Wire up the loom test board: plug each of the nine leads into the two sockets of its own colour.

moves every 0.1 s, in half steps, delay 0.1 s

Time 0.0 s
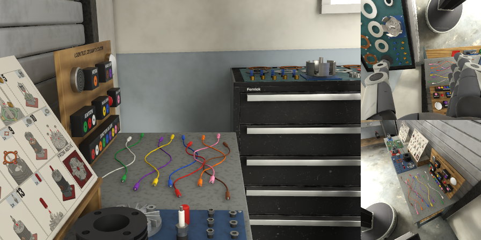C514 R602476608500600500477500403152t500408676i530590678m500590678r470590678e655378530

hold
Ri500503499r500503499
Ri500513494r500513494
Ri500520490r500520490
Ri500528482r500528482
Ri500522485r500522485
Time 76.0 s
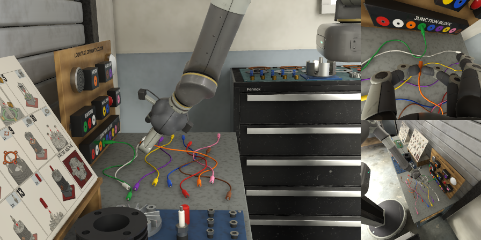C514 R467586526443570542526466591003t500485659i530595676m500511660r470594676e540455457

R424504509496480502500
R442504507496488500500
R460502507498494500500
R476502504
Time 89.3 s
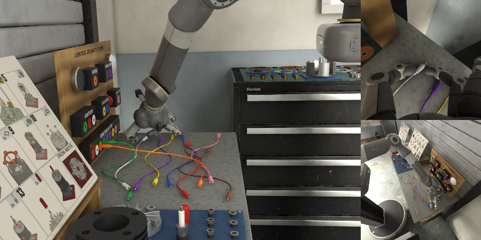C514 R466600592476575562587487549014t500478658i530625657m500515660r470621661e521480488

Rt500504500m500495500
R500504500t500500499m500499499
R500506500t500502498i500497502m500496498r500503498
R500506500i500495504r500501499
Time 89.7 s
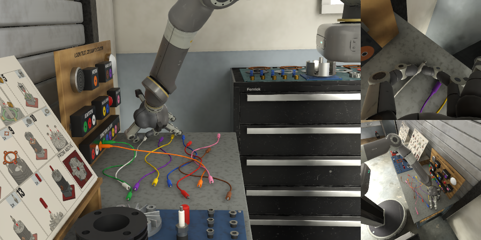C514 R466600592476575562587487549008t500480658i530625657m500512660r470621661e521481488

Rt500504498i500495504m500495498
Rt500503499i500497503r500498501
Ri500497503m500497499r500497503
R500502500t500503499m500496498r500496503
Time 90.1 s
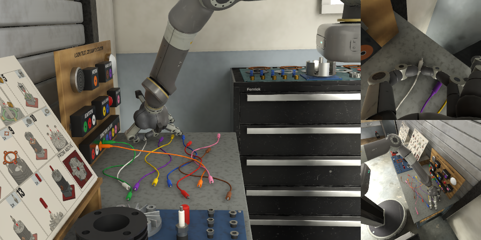C514 R466601592476575562587487549005t500482657i530620661m500510659r470621660e521481488

Rt500504499i500497502m500495498r500496503
R500500500i500497502m500494498
R500496500t500505498m500493497r500496503
R500490502t500506498m500492496r500496503
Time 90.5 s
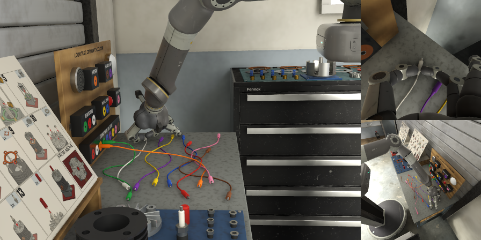C514 R466601591476575562586487549004t500482658i530616664m500509660r470619662e521481488

R500482502t500507497i500499501m500491495
R500476500i500497502m500490495r500497502
R500474500t500508496i500495504m500489494r500495504
R500474500i500493505m500488494r500493505
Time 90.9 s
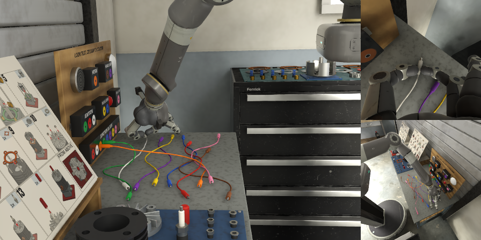C514 R466597592476575562586487549003t500483658i530614665m500509660r470615665e521476488

R500478500t500509495i500493505m500487493r500492505
Rm500486492
Rt500510494i500496502r500494503
Rt500511494i500496502m500485491r500495503
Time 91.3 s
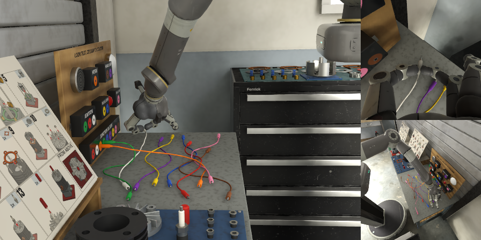C514 R466593591476575562586487549003t500483658i530608670m500509660r470606670e522474488

Ri500496502m500484491r500495503
R500498500i500494503m500483490r500495503
R500492500t500512493i500494503m500483489r500495502
R502486498500502500500i500494503m500482488r500495502
